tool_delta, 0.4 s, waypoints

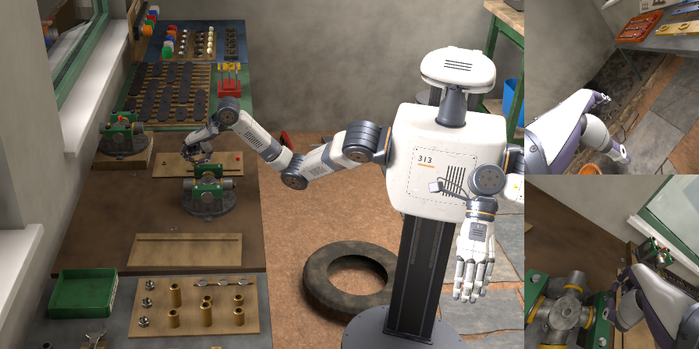R -205 974 1648, -1 100 -1, -98 0 21, 5, tips 18 34 106, 18 63 108, 6 45 63, -10 43 56, -22 42 51. L 442 865 974, 0 100 0, 32 0 95, 96, tips 15 12 123, 21 -106 124, 4 -106 125, -13 -107 122, -28 -104 102. Base. Camera 1085, 0 52 85, 100 -1 0

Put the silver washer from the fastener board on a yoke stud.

R500498507501503500495t501507496i501494498m500500500r500500500l500500500 B500500500
